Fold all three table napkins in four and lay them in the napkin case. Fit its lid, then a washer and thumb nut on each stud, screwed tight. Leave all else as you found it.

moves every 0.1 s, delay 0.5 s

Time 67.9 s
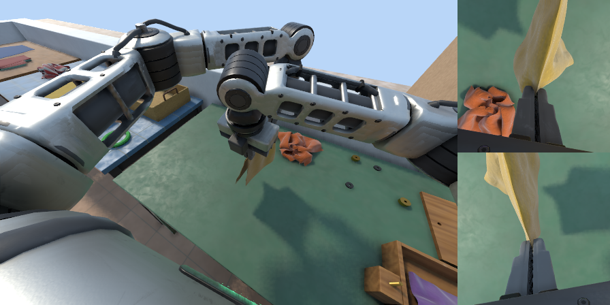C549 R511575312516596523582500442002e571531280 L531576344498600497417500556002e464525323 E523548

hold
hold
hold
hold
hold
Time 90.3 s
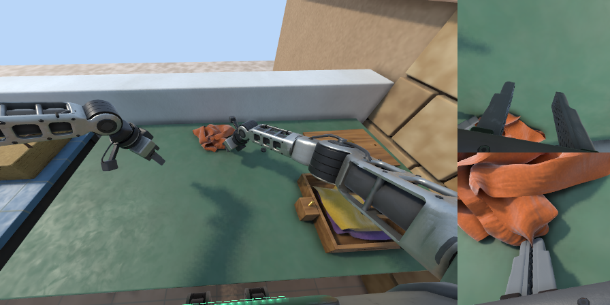C549 R496640377465584541575500566002e555570299 L435607331513596524413500549044e381529270 E496548

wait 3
R500498498500500499490
R499495495
R498489489499500500500
R498485482498500499500
R498483472496500497500e523490502
R497484462494499495500e521489502 L501500500
R496487454491499493500e516491501
R496489448489500491500e509492502 L502500500
R496492446489500490500e504494502 L504501500
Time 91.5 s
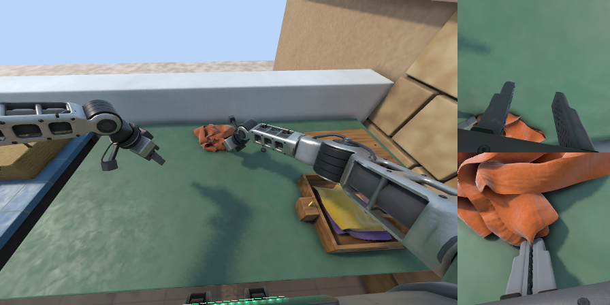C549 R496637373466585540576500565002e561569299 L435607331513596524413500549044e381529269 E496548

R496495445489500490500e499496502 L506501501
R496498443488500490500e496499501 L508502501
R496500443488500490500e492501501 L509502501
R496501445489500491500e490503501 L515503501
R496501450490500492500e489504501 L523505502501500499500
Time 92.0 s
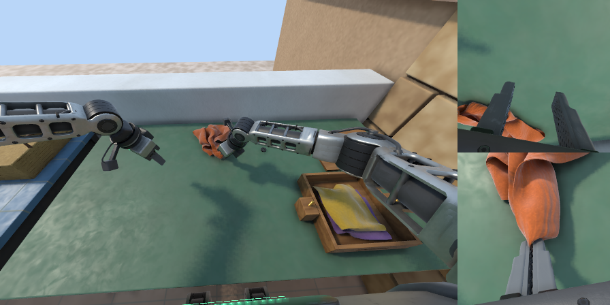C549 R494629350476593528575500566002e569564300 L436607331513596524413500549044e381529270 E496548

R496501457491500494500e490504500 L536507504502500499500
R497501465494500495500 L547510505502500499500
R498501469495499496500 L554511505502500499500
R498501472496499497500 L558512505503500498500e541508532
R497500473496500497500 L560512506503500498500
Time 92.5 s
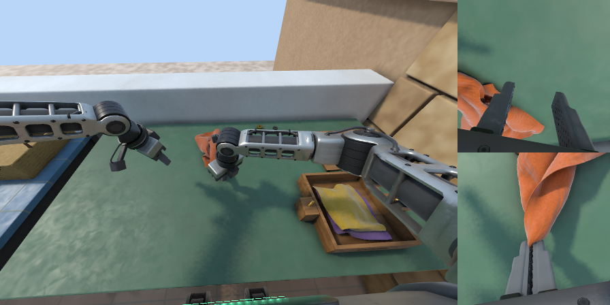C549 R492628320493599509576499565002e565564300 L442609332513596524413500549044e385530275 E496548

R498500473496500497500 L560513506503500499500
R498500473496500497500 L559512505503500499500
R497500472496500497500 L559512505503500498500
R497500472496500497500 L559512506503500498500
R498500473497500497500 L559512506503500498500
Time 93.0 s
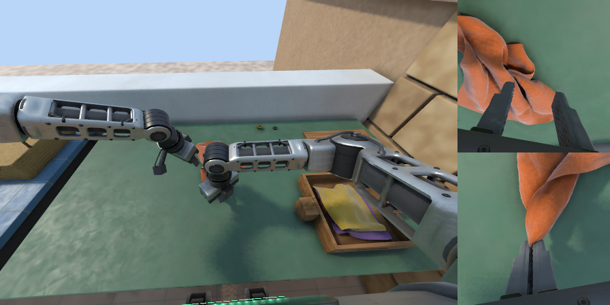C549 R491629301502600498575500566002e561567300 L470615334516595528413500549044e405534291 E496548

R498500475497500497500 L555511505
R498500478497500497500 L548510504502500499500e545512500
R499500484498500498500 L535507504502500499500e532507498
R499500490498500499500 L521504503e520504498
L508502501501500499500
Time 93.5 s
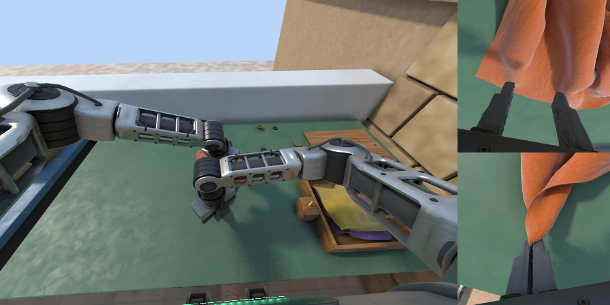C549 R489629286508599491575500566002e556571298 L503622337518593533413500549044e433543300 E496548

hold
R500500500 L500500500
hold
hold
hold
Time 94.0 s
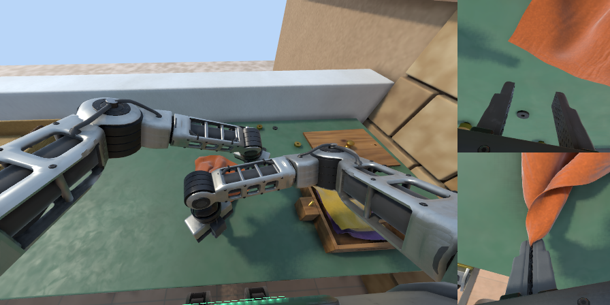C549 R488629277511599487575500566002e553573297 L523625339519592535413500548044e448547300 E496548

hold
L500507497498506502500
L501514494496514503500
L502522490494521505500
L503527488493525506500
L503525490495519504500
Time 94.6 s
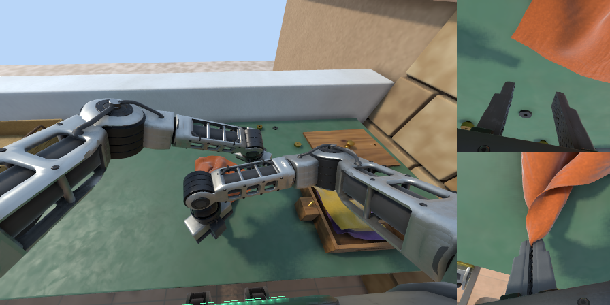C549 R489629277511599487575500566002e553573297 L523625339520591536413500549044e448547300 E496548

L501519494498511502500
L500512497499505501500
L500507500
L500503501
hold
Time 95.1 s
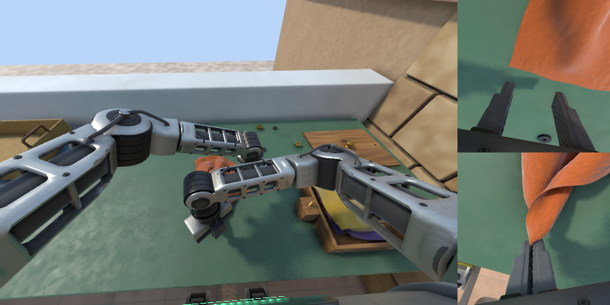C549 R489629277511599487575500566002e554573297 L524634335522595522430500571044e451553298 E496548

hold
L499501500500500500493
hold
L499501500500500500493
hold
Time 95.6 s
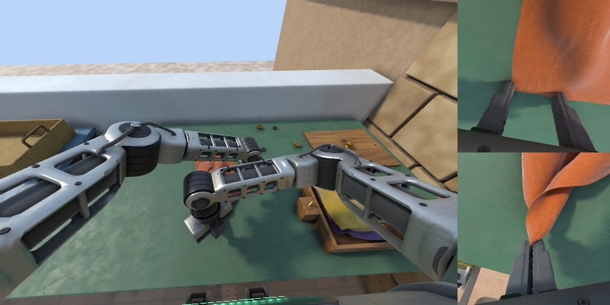C549 R489629277511599487575500566002e554573297 L524640334522596517438500578044e453557297 E496548

L500502500500499501493
hold
L500501500500500500493
hold
L499501500500500500493
hold
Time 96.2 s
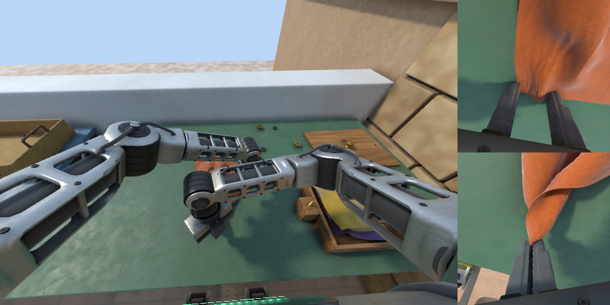C549 R489629277511599487575500566002e553573297 L524640334522596517438500578025e453557297 E496548

L499501500500500500496
hold
L500501500500500500497
hold
hold
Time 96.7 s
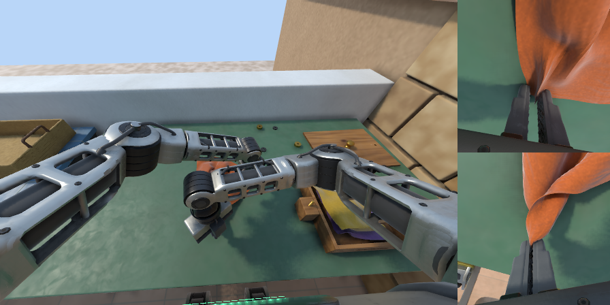C549 R489629277511599487575500566002e553573297 L524640334522596517437500578011e453557297 E496548

hold
hold
L500501500500500500504
hold
hold
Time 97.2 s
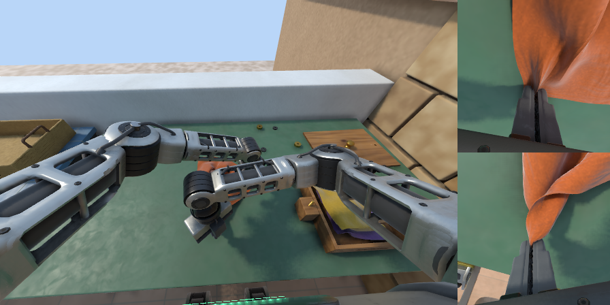C549 R489629277511599487575500566002e554573297 L524640334522596517438500578002e453557297 E496548

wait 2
R501495501 L498495500500498500490
R503488501501499500500 L497488501500497500500
R505478502501497501500e504487507 L494475503500495500500
R507470504500496501500 L492465503499493500500
R510464506500495501500 L488457506499489500500e483470507
R514461508501492502500e512467513 L483454509498483500500e483468506
R519458511502488502500e519460514 L476452514498476499500e480468505
R522457513502485503500e524463509 L472451517498470499500
R524457515502484503500e528461505 L469450519498467499500
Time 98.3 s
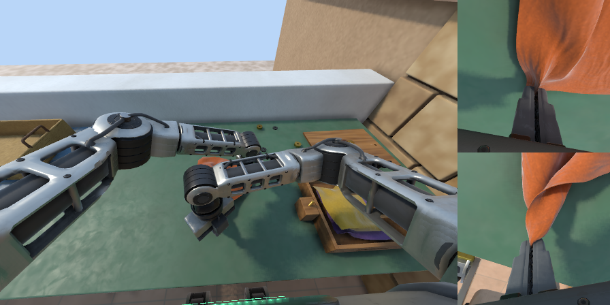C549 R491620278510599488573500568002e556568300 L522630335521596519432500573002e448550299 E496548

R525457515503484503500e532461502 L469449520498467499500
R525456515503484504500 L469450519497466499500
R525457516502484504500e534469492 L469451518497466499500
R524460521502483503500 L469454515498465499500
R522465526503482503500e530475487 L469459510498464499500
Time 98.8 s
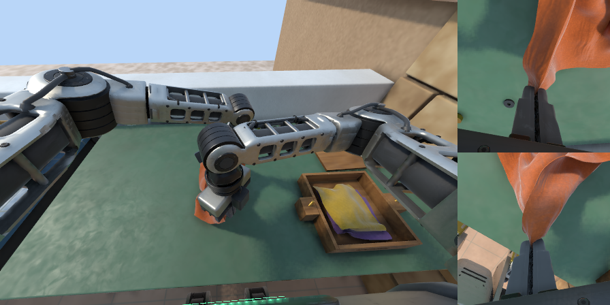C549 R501597285507600494555501583002e567548305 L508604342512596524406504534002e438533301 E496548

R521470532503482504500 L470465505497463499500
R521473538503482504500 L472469502497463499500
R521475540503482504500 L472471500497462499500e496482494
R520475540503481504500 L472471499497462499500
R520476541504481504500 L472472497498462499500
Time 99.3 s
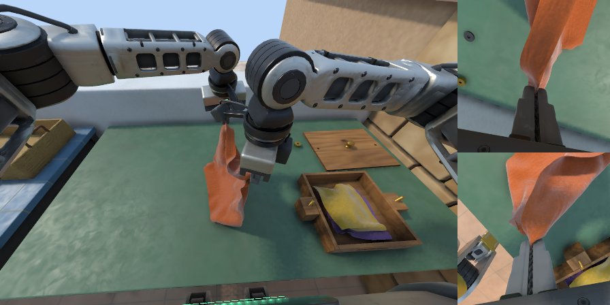C549 R513576294501600500530500595002e582535302 L493580350500597524403506476002e432522300 E496548

R519478543504481504500 L473475496498462499500
R518482546503481504500 L475480493497462499500
R517485549503481504500e498496501 L476484490497462499500e491489494
R515488549504482504500e495495503 L477486489497464499500
R513490545504484504500 L479487489498467499500
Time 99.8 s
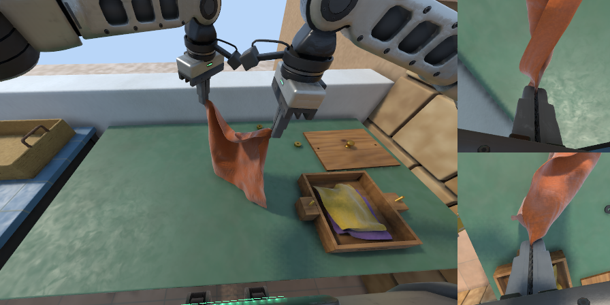C549 R526560317491600504493495600002e595529294 L476561351488598513449505414002e428510296 E496548

R510493534503488503500 L484491492498474499500
R506496522502492502500 L491495495499484500500
R502498510 L496498497499492500500
R500500503501498500500
hold
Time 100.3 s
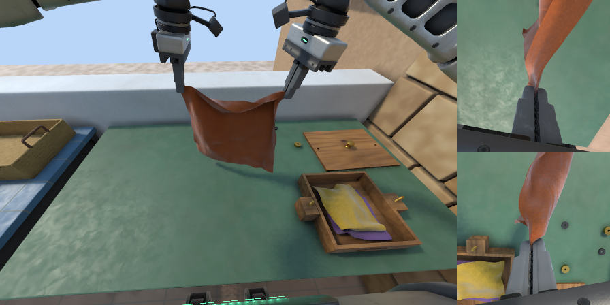C549 R535552342481598505461488591002e593528295 L463552346486599499516501401002e422506293 E496548

hold
hold
hold
hold
hold
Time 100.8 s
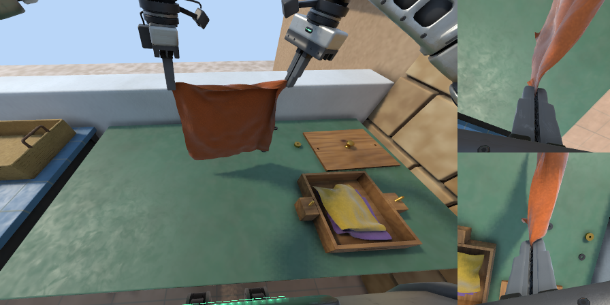C549 R537550348479598505454486588002e591527296 L460550344487599496531500405002e421506292 E496548

hold
hold
hold
hold
hold
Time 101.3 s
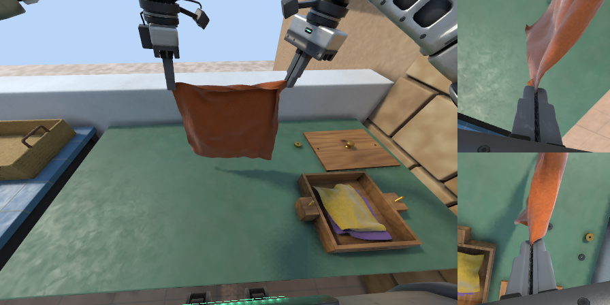C549 R537551348479598505454486588002e591527296 L460551344487599496531500405002e421506292 E496548

hold
hold
hold
hold
hold
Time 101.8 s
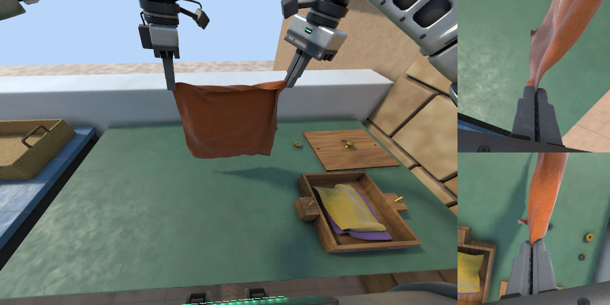C549 R537551348479598505454486588002e591527296 L460551344487599496531500405002e421506292 E496548

hold
hold
hold
hold
hold
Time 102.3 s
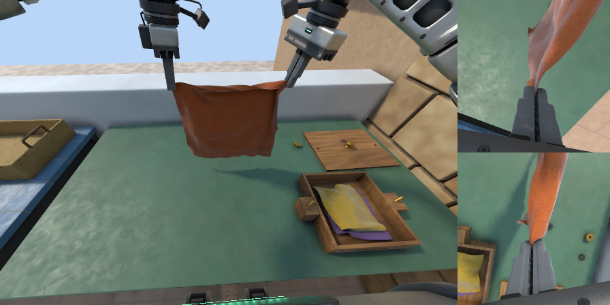C549 R537551348479598505454486588002e591527296 L460551344487599496531500405002e421506292 E496548

hold
hold
hold
hold
hold
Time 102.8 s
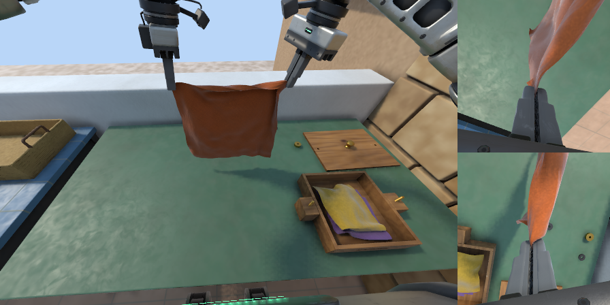C549 R537551348479598505454486588002e591527296 L460551344487599496531500405002e421506292 E496548

hold
hold
hold
hold
hold
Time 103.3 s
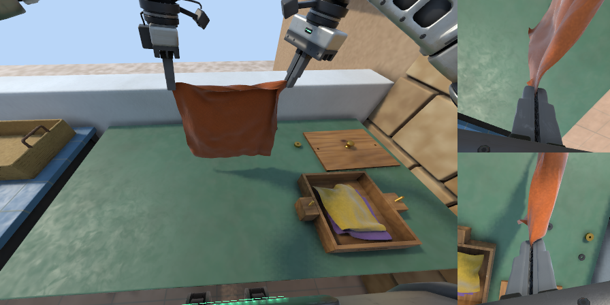C549 R537551348479598505454486588002e591527296 L460551344487599496531500405002e421506292 E496548

hold
hold
hold
hold
hold
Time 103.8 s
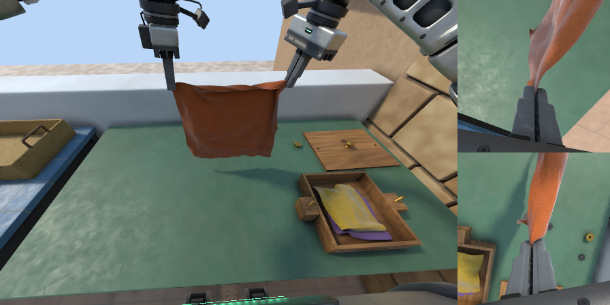C549 R537551348479598505454486588002e591527296 L460551344487599496531500405002e421506292 E496548

hold
hold
hold
hold
R500503496500499499500 L500503497500501501500
